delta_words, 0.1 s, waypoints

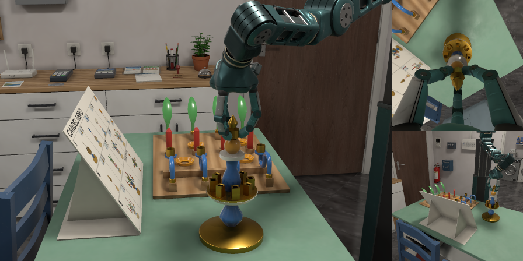R 76 314 910, 0 100 0, 39 0 -92, 21, tips 0 -19 152, 16 9 152, -17 10 153. Base. Camera 571, 0 32 95, 100 1 0

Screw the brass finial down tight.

R left 2 ccw 1 open 2t500498500i501501500m499501500 B500500500
